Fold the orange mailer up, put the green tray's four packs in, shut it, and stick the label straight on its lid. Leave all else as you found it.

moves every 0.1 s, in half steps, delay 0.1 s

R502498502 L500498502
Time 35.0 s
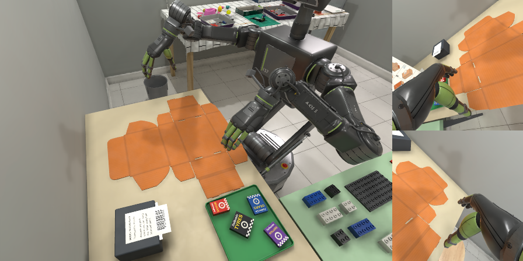C547 R465609435500600499414499448096t515488623i521606624m504606625r487607622l472604602e496599513 L536629366500600500586500551096t515512623i521394624m504394625r487393622l472396602e617614343

R502494502 L500494502
R500484502e500488500 L502484502e500488500
R500472502e500474500 L502470502e502472500
R502460502e500462500 L502460502e500462500
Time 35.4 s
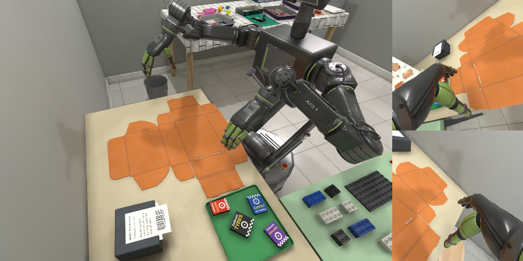C547 R465606435500600499414500449096t515488623i521606624m504606625r487607622l472604602e496598513 L536627366500600500586500551096t515512623i521394624m504394625r487393622l472396602e617613343

R502452502e500456498 L500452502e496458501
R500444502e501450496 L500444502e496452501
R500450502e500454498 L500448502e498454500
R502454502e500456500 L502454502e500456500
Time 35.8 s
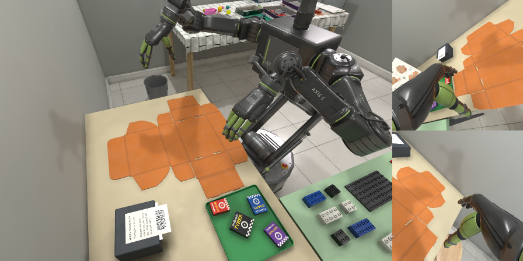C547 R465596435500600499414500449096t515488623i521606624m504606625r487607622l472604602e496588513 L536616366500600500586500551096t515512623i521394624m504394625r487393622l472396602e616604343

R502454502e500456500 L502456502e500458500
R500454502e500458500 L502456502e500458500
R500454502e500458498 L500454502e498458500
R502456502e500458500 L500454502e500456500
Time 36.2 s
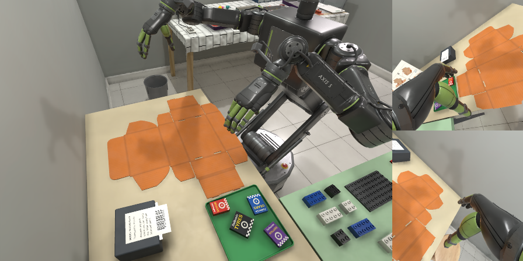C547 R465585435500600499414500449096t515488623i521606624m504606625r487607622l472604602e496577513 L536606366500600500586500551096t515512623i521394624m504394625r487393622l472396602e616592343

R502456502e500458500 L500456502e500456500
R502454502e500456500 L502454502e500456500
R500452502e500456500 L502452502e500456500
R502454502e500456500 L502454502e500456500
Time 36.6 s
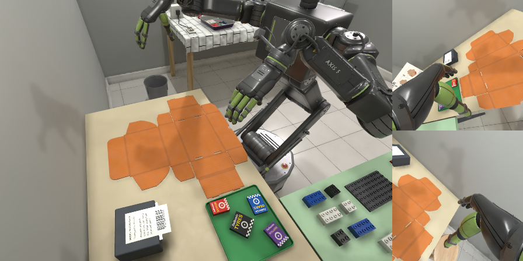C547 R465577435500600499414500448096t515488623i521606624m504606625r487607622l472604602e496569513 L536597366500600500586500551096t515512623i521394624m504394625r487393622l472396602e616585343

R502464502e498462502 L500464502e502462500
R501476504e498474502 L500476502e502472500
R501490504
hold
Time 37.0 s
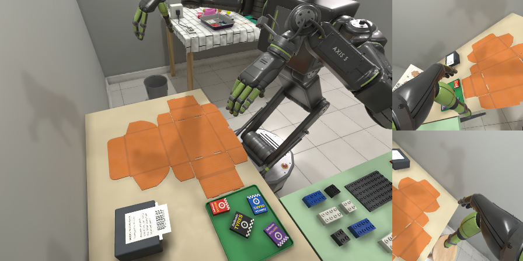C547 R465571435500600499414499448096t515488623i521606624m504606625r487607622l472604602e496561514 L536591366500600500586500551096t515512623i521394624m504394625r487393622l472396602e617576343

R502496502
L502494502
hold
B500501499
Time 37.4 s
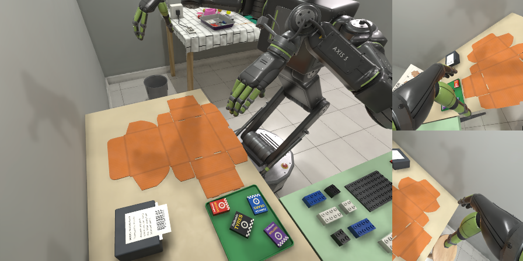C547 R465571435500600499414500448096t515488623i521606624m504606625r487607622l472604602e496561513 L536591366500600500586500551096t515512623i521394624m504394625r487393622l472396602e617576343

B503508493
B508521482
B513535469
B517545460
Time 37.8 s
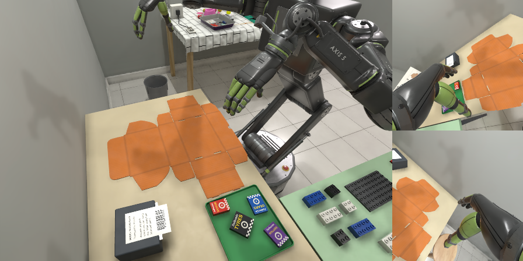C547 R464571435500600499412499453096t515488623i521606624m504606625r487607622l472604602e500561510 L532591363500600500588500547096t515512623i521394624m504394625r487393622l472396602e612576334

B519550456
B519550456
B517544461
B513533470
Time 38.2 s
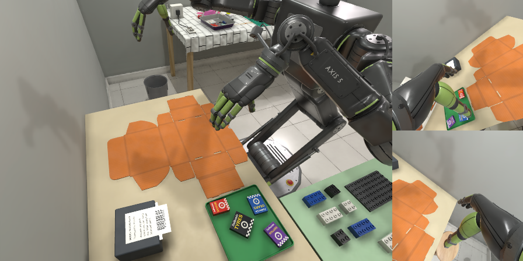C547 R464571429500600500407500464096t515488623i521606624m504606625r487607622l472604602e509561503 L522592349500600501594500535096t515512623i521394624m504394625r487393622l472396602e597576313

B507519483
hold
hold
hold
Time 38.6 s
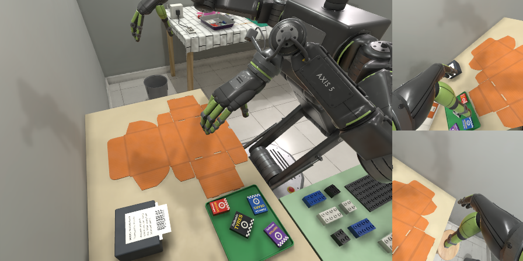C547 R464571431500600499405500467096t515488623i521606624m504606625r487607622l472604602e511561502 L520591348500600500595500532096t515512623i521394624m504394625r487393622l472396602e593576309

hold
hold
hold
hold
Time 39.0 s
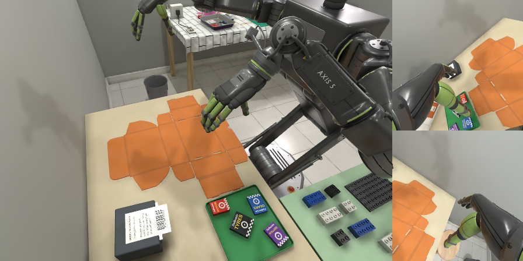C547 R464571430500600499406500467096t515488623i521606624m504606625r487607622l472604602e511561501 L519591348500600500595500532096t515512623i521394624m504394625r487393622l472396602e594576309

hold
hold
hold
R502498500
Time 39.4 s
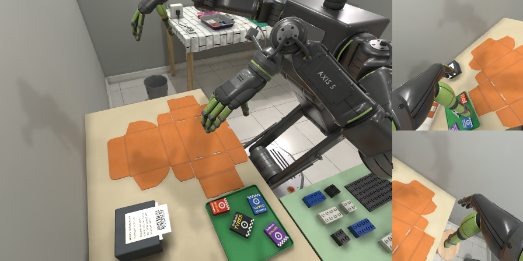C547 R464571430500600499405500467096t515488623i521606624m504606625r487607622l472604602e511561501 L520591348500600500595500532096t515512623i521394624m504394625r487393622l472396602e594576309

R503500495496500499500
R507504486491500496500
R511506477484500491500
R514508464475500487500e497510497
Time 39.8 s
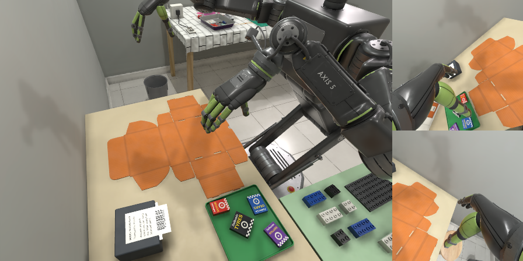C547 R465572428502600495405500467096t515488623i521606624m504606625r487607622l472604602e510562501 L520591348500600500595500532096t515512623i521394624m504394625r487393622l472396602e594576309

R521510454467500481500e501512504
R527508445459502474500e498516500
R532506440454504467500e497524497
R538492430447506463500e498524498 Le500494500
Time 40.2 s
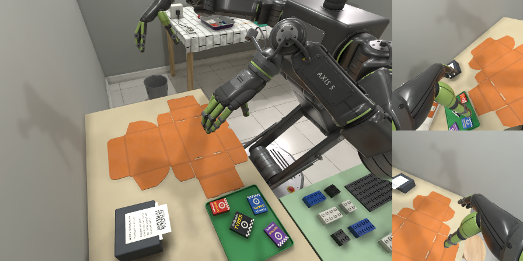C547 R470573416518593469406507467096t515488623i521606624m504606625r487607622l472604602e510565501 L520591348500600500595500532096t515512623i521394624m504394625r487393622l472396602e594576309

R540492430442508453500e498534498
R542474431436510443500e500534502
R539462436433514431500e502540502
R533446445431516421500e502540502
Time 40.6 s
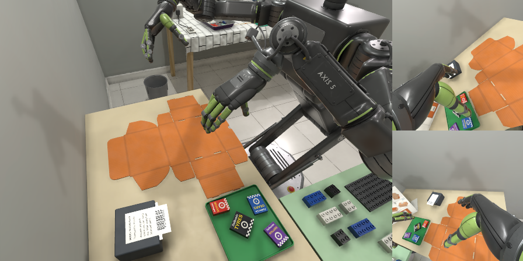C547 R480567397547552428412531465096t515488623i521606624m504606625r487607622l472604602e510573500 L520591348500600500595500532096t515512623i521394624m504394625r487393622l472396602e594576309

R519434457429518411500e502540502
R500428473428520399500e505548503
R477420491426520389500e507548503
R457426510429518385500e509548502
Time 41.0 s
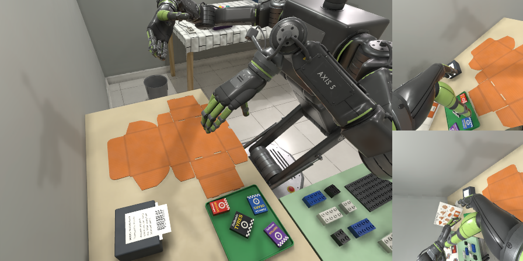C547 R480549390544471415442564449096t515488623i521606624m504606625r487607622l472604602e511582501 L520591348500600500595500532096t515512623i521394624m504394625r487393622l472396602e594576309

R446438522432514388500e512546506
R450452525435512400500e509538502
R459468526441510411500e509534502
R461488525446510416500e508532500
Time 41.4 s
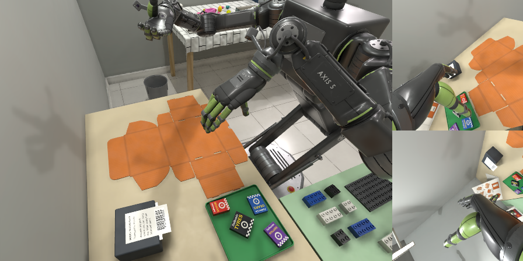C547 R468537395499422437482562424096t515488623i521606624m504606625r487607622l472604602e513588502 L519591348500600500595500532096t515512623i521394624m504394625r487393622l472396602e594576309

R458508524453510416500e508528498
R456534522458512415500e508526498
R459560519464512414500e510530498
R467586516472512412500e510528498
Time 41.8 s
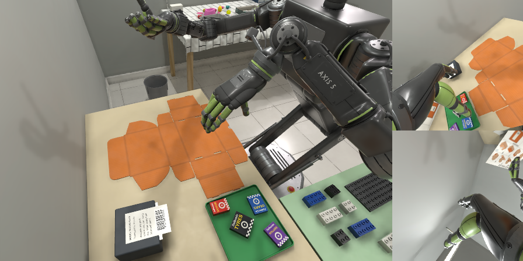C547 R456541401444424468507535407096t515488623i521606624m504606625r487607622l472604602e514594502 L520591348500600500595500532096t515512623i521394624m504394625r487393622l472396602e594576309

R478604513478514411500e508522498
R490620512483514407500e508522498
R499630515482514402500e508522498
R504626520474514395500e506514499
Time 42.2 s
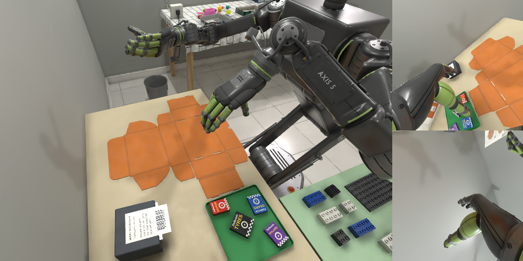C547 R450572405403482486513508401096t515488623i521606624m504606625r487607622l472604602e517601502 L520591348500600500595500532096t515512623i521394624m504394625r487393622l472396602e594576309

R515616523470518392500e503508497
R530604522471520396500e503510497
R545594519474520401500e503510497
R557584516479520408500e503510497
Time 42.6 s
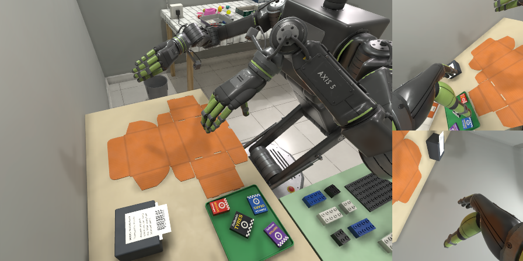C547 R457598409416554495494482402096t515488623i521606624m504606625r487607622l472604602e518603502 L520591348500600500595500532096t515512623i521394624m504394625r487393622l472396602e594576309

R565570516485520415500e503508497
R569560515489518425500e503508497
R571548515493516432500e504506499
R567538514497514439500e502504498
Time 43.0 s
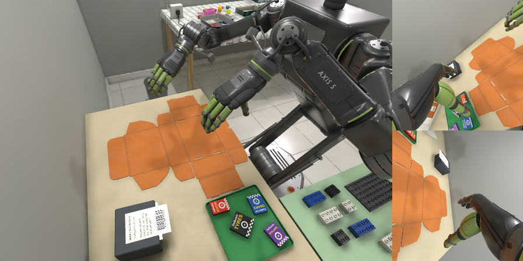C547 R471613412453588496473481406096t515488623i521606624m504606625r487607622l472604602e519605502 L520591348500600500595500532096t515512623i521394624m504394625r487393622l472396602e594576309

R560526513501512449500
R554520512503512456500
R546512512502510465500
R537510510502506473500
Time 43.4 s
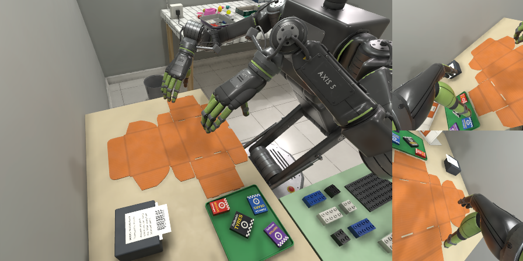C547 R485619414488599499459494409096t515488623i521606624m504606625r487607622l472604602e519606502 L520591348500600500595500532096t515512623i521394624m504394625r487393622l472396602e594576309

R526506508502504481500
R516502507502502489500
hold
R502498502
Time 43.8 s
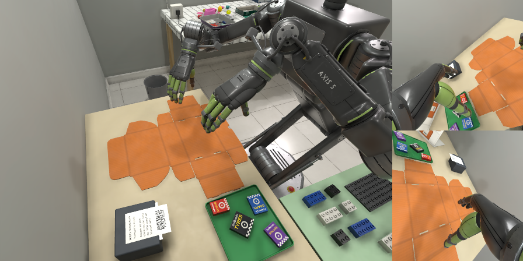C547 R490620416500600500457500410096t515488623i521606624m504606625r487607622l472604602e520607502 L520591348500600500595500532096t515512623i521394624m504394625r487393622l472396602e594576309

R500496502500500500500
hold
hold
Li499500500m500504500
Li498500500m500524497r500516501l500505502
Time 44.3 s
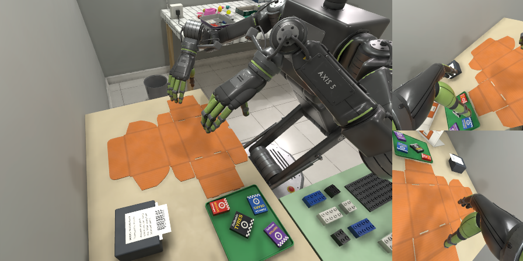C547 R490620416500600500457500410096t515488623i521606624m504606625r487607622l472604602e519607502 L520591348500600500595500532096t515512623i521394624m504395625r487393622l472396602e594576309

Li496500500m501550480r500543492l502529507
Li495500500m502554456r502561465l506557491
Lm502532457r503546448l507557463
Lm501511475l504531455
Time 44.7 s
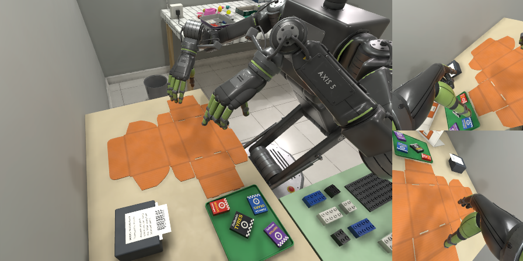C547 R490620416500600500457500410096t515488623i521606624m504606625r487607622l472604602e519607502 L520591348500600500595500532072t515512623i516396624m506454585r489457588l478455592e594576309

Ll500507469
Lm500501495l500500490
Lr500499496l501499495
R502498502i499500500m500496500
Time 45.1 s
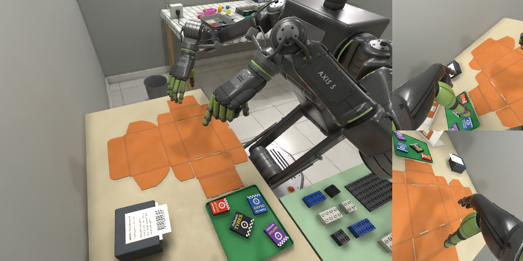C547 R490620416500600500457500410096t515488623i521606624m504606625r487607622l472604602e519607502 L520591348500600500595500532071t515512623i515396624m506456576r490460570l478462562e594576309

Ri498500500m500476497r500484501l500495502 Lr500500498l500500499
Ri496500500m501450480r500456492l502471507 Lr500500499l500500499
Ri495500500m502446456r502439465l506443491 Ll501500500
Rm502468457r503454448l507443463 Ll500499500
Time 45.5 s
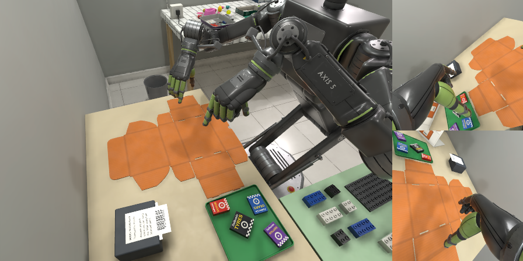C547 R490620416500600500457500410077t515488623i517606624m505555603r488559610l474570608e519607502 L520591348500600500595500532071t515512623i515396624m506456574r490460566l479461559e594576309

Rm501489475l504469455
Rr501497482l500493469
Rm500499495l500500490 Ll500501500
R502500500t500503501i500497501r500501496l501501495 L503500503t500497501i500503501
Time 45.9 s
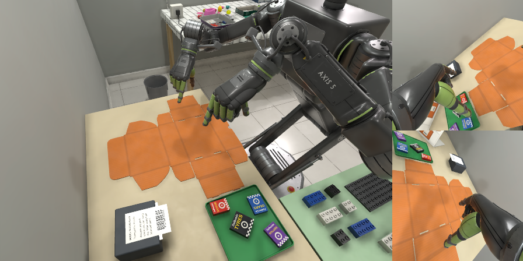C547 R490620416500600500457500410071t515488623i515604624m506544578r490539570l478538563e519607502 L520591348500600500595500532071t515512623i515396624m506456574r490460566l479460560e594576309

R500502492500494500500t500512501i500488501 L513520513498500502500t500488501i500512501
R500508480500486500500t500511501i500488501 L527548527499500504500t500489501i500512501
R498510474500482500500t500511499i500491498 L534564533499500504500t500489500i500510496
R500512473500482500500t500506501i500496501r500500499 L535566537499500504500t500491495i500510488
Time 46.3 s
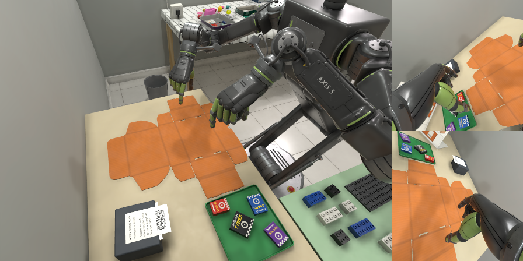C547 R490622412500600500463500407054t515499624i515591626m506544574r490540567l479539559e519607500 L523598351498600500595502532053t515501624i515409626m506456574r490460566l478461560e596578308

R499514476498482500500t500503500i500499499 L533564538497500505500t500489489i501512483
R499518478498482500500t497502499 L530564541497500505500t501488484i501510487
R500520482500482500500t498501499 L524564542499500504500t500490487i500503494
R500522482500482500500 L519562541499500506500i500502498
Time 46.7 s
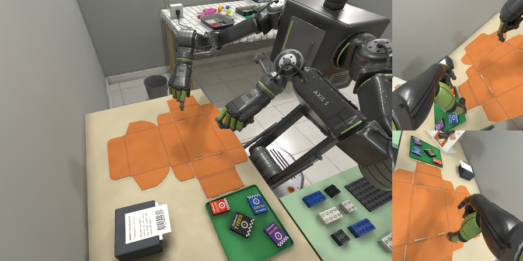C547 R489626407500600500476500403047t514504624i515589625m506544574r490540566l479539559e519607495 L529612359494600498594506533031t516486611i516423608m506456574r490460566l478461560e599585308

R498522484498482500500t501500500 L511560541497500507500t499501500i500502499
R501526487500482500500 L501560541497500505500t500499499i500501500
R502526489500482500500 L497554550497500505500
R500526490498482500500t501500500 L499548560499500504500e458540534
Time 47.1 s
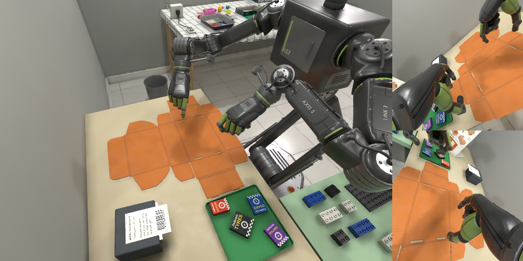C547 R489632403500600500491500400047t514504624i515589624m506544574r490540566l479539559e519609491 L531627369490599497594511532027t516482607i516425608m506456574r490460566l478461560e595597313

R500528492498482500500 L507546566499500504500e457542538
R503530495500482500500 L513548567497500505500e463548543
R503528495500486500500 L521552565497500505500e471550545
R501528496500490500500 L523558558499500504500e482550541
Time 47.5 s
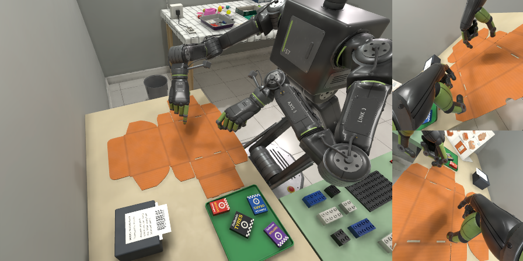C547 R489638401501600500504500400047t515504624i515589624m506544574r490540566l479539559e520610489 L533638383487599495594514532026t516482606i516425608m506456574r490460566l478461560e587607322

R502528498500494500500 L524568544e501548531
R502528498500496502500 L523572532e511542522
R502518500 L518550516e511522512
L508520506e505508505
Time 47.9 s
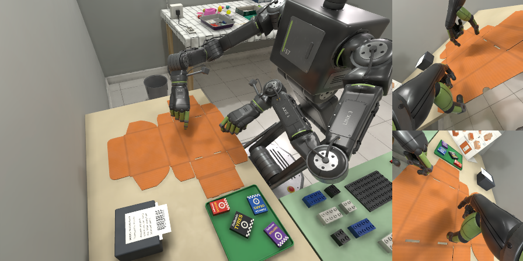C547 R489644401500600500507500400047t515504624i515589624m506544574r490540566l479539559e520612488 L537651390486599495593515532026t516482606i516425608m506456574r490460566l478461560e588614326

hold
hold
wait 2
R502496500 L502496500
R502494502
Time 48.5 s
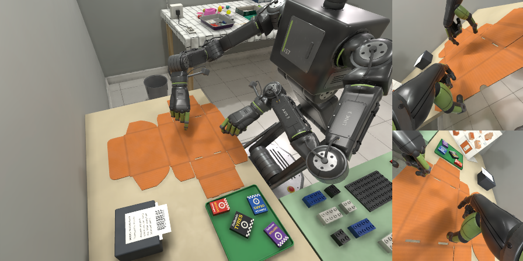C547 R489644401500600500507500400047t515504624i515589624m506544574r490540566l479539559e521612488 L537652390486599495593515532026t516482606i516425608m506456574r490460566l478461560e589615327

L502496500
hold
R502498500
hold
R507508505 L502500502497500505500
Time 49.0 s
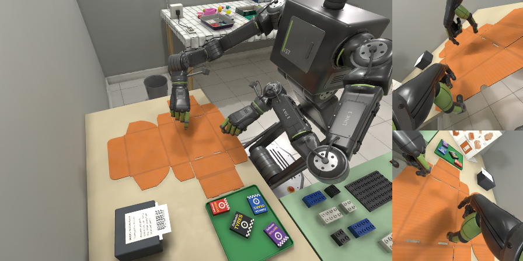C547 R489644401500600500507500400047t515504624i515589624m506544574r490540566l479539559e521612488 L537652390486599495593515532026t516482606i516425608m506456574r490460566l478461560e589615327

R520536514 L505506503493500516500
R527552521 L509510504491500525500
R520544514 L509512504490500529500
R505530505 L509512504490500529500
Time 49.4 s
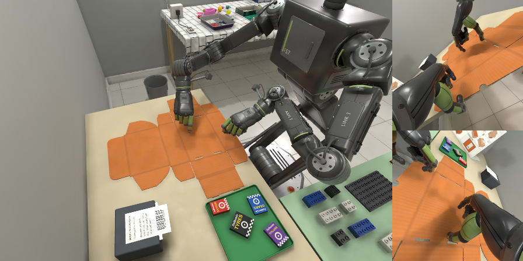C547 R493653404500600500507500400047t515504624i515589624m506544574r490540566l479539559e524617492 L538654390471595490590531531026t516482606i516425608m506456574r490460566l478461560e591618328

R500524500 L509512502490500529500
R502524500 L507518503491500525500e508514508
R502526502t497501500 L505530503e506510507
R501532504t497502500i499502500 L498532500e505506503
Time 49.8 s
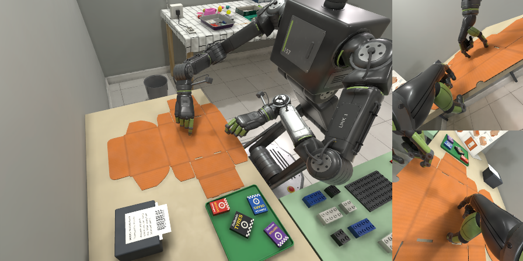C547 R492655403499600500507500400048t515503624i515588624m506544574r490540566l479539559e525618491 L538657391456588485584547529026t516482606i516425608m506456574r490460566l478461560e593621329

R501534504 L491518496
Rt497503500 L487506495
Ri500503500 L484500493
Ri500504500 L487498495
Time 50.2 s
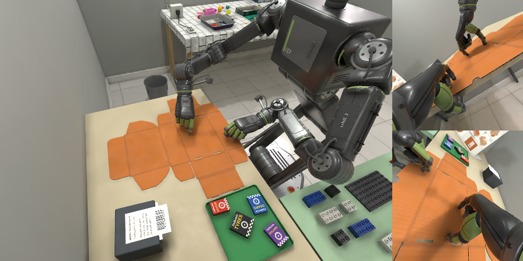C547 R493655403499600500507500400048t514502624i515587624m506544574r490540566l479539559e525618491 L537660390456588485583547529026t516482606i516425608m506456574r490460566l478461560e594622330

Rt498504500 L491494496
L495488497
Rt497505499i499505500 L495484497
L493482497
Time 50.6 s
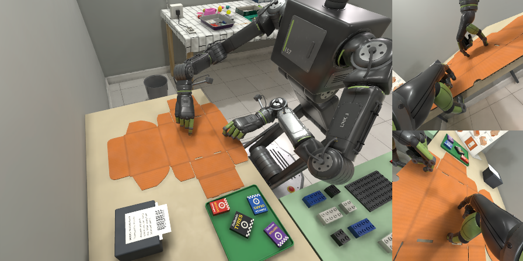C547 R493655403499600500507500400048t515503623i515588624m506544574r490540566l479539559e525618491 L536658390456588485583547529027t516482607i516425608m506456574r490460566l478461560e593621329

L491484498501500496500t500499500
Rt498505499i500504500 L489484496504500491500
Rt498504500 L487486497506500488500t501498499
Rt498504500 L483482498505500487500
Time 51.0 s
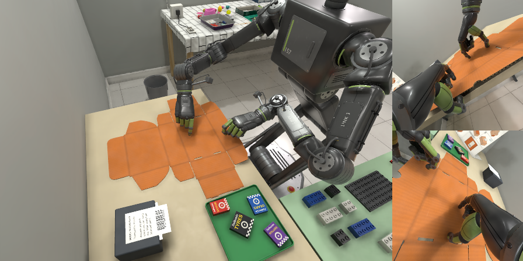C547 R492655403499600500507500400048t515504623i515590624m506544574r490540566l479539559e525618491 L535655389460591486586542530027t516483607i516425608m506456574r490460566l478461560e592619328

L478470495504500489500e478480495
R502534502500498498500t497504500 L472462492504500489500e475474491
L465462489506500488500t501497499e478472493
Ri501502501 L458466487504498491500e478472493
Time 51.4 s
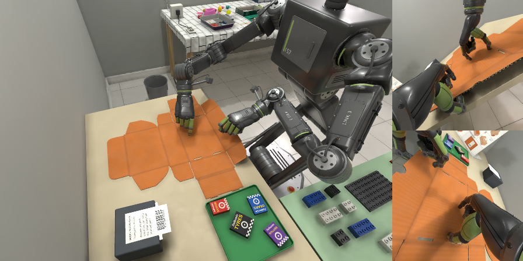C547 R492655403499600500507500400048t515504623i514590624m506544574r490540566l479539559e525618491 L531649388468594489589534531027t516482607i516425608m506456574r490460566l478461560e588614326

Rt498504500 L456470485t501497499
L453476484500500500500t501497499
Ri501502500 L453484484500500502500t501497499
R502534502t498504500 L453490484499500504500
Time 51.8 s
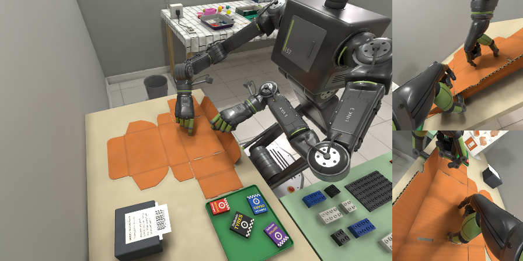C547 R492655403499600499507500400048t515504623i514590625m506544574r490540566l479539559e525618491 L524644386469594489589533531026t516481606i516425608m506456574r490460566l478461560e586611326

L453494484
L451500484499500504500
Ri501502500 L451508484499500504500t500499499e492492500
L453514484499500504500e492494500
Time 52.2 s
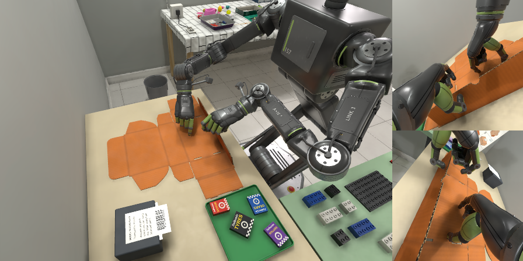C547 R492655403499600500507500400048t515504623i515590624m506544574r490540566l479539559e525618491 L514644382466593488588536531025t517481606i516425608m506456574r490460566l478461560e584609325

L455522483e495500503
L464526486e499504504
Ri501501500 L479516490500500502500e499502504
L491508496
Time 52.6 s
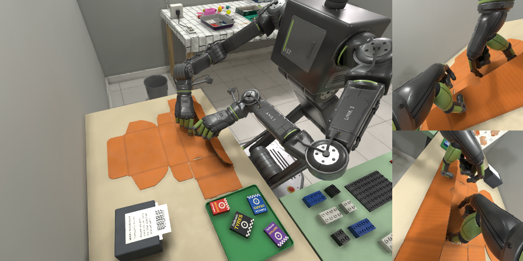C547 R492655403499600500507500400048t515504623i514591624m506544574r490540566l479539559e525618491 L507647380465593488588537530025t517481606i516425608m506456574r490460566l478461560e583609326

Ri502500500 Lt500500501
hold
Ri502499501 L493498497498506498500
L495474503497520497500
Ri502499501 L495452505499532494500
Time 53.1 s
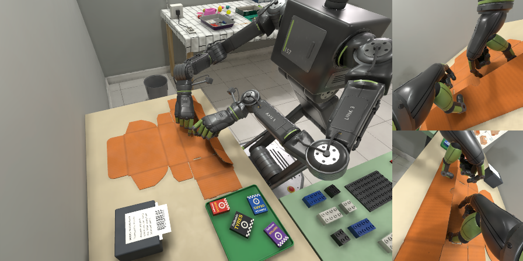C547 R492655403499600500507500400048t515504623i514591624m506544574r490540566l479539559e525618491 L507647380465593488588537529026t516481606i516425608m506456574r490460566l478461560e583608325

Ri502499501 L496442501499536494500t499500500
L494444491498538492500
Ri502498500 L487450478498538492500e525432457
L482456465498538492500
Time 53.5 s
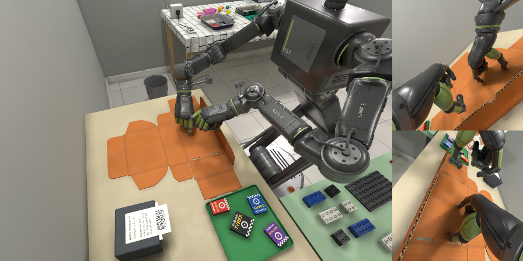C547 R492655403499600500507500400048t516504623i515590624m506544574r490540566l479539559e525618491 L507636381467594495594533505026t516481607i516425608m506456574r490460566l478461560e586598318

L477470454498538492500
Rt498504501 L474482446498538492500
L473492445500538492500
L473498445501536494500
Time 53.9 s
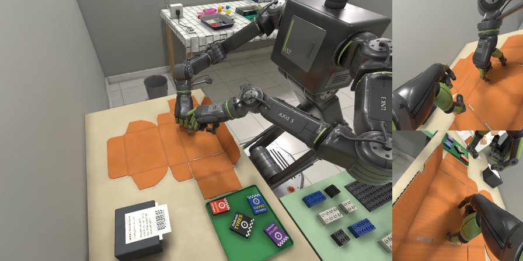C547 R492655403499600500507500400049t516503624i515590624m506544574r490540566l479539559e525617491 L502629372472596502593528478026t516481607i516425608m506456574r490460566l478461560e592585311

L474504446499534494500
Rt498506500 L476508450499532494500
Rt498507500 L477512454499532494500
Ri501499501 L478516456497532495500e482526510
